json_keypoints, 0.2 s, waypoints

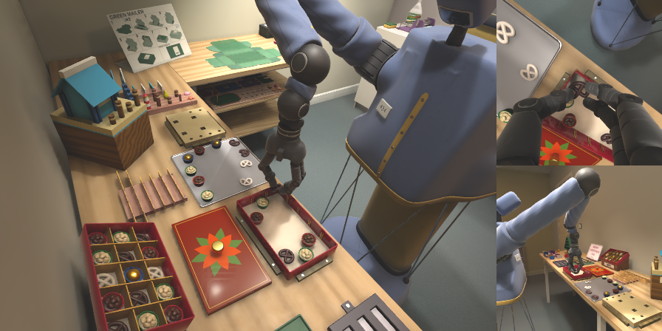R 546 46 77, 1 0 -100, -71 71 -1, 17, tips 0 -20 176, 15 19 178, -15 18 178. Base. Camera 855 599 674, -26 -71 -65, -95 31 5
{"arm": {"points": [545.0, 45.6, 196.7, 559.0, 32.6, 76.8, 533.1, 58.4, 76.6], "thumb": [0.0, -20.5, 176.2], "index": [15.2, 19.4, 178.1], "middle": [-15.2, 17.8, 178.4]}, "base": [0.0, 0.0, 0.000]}

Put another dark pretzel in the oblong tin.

{"arm": {"points": [543.7, 68.1, 194.8, 545.5, 57.6, 74.8, 542.2, 79.0, 74.9], "thumb": [0.0, -17.3, 175.2], "index": [15.2, 17.9, 177.7], "middle": [-15.2, 15.4, 178.2]}, "base": [0.2, 0.1, 0.000]}
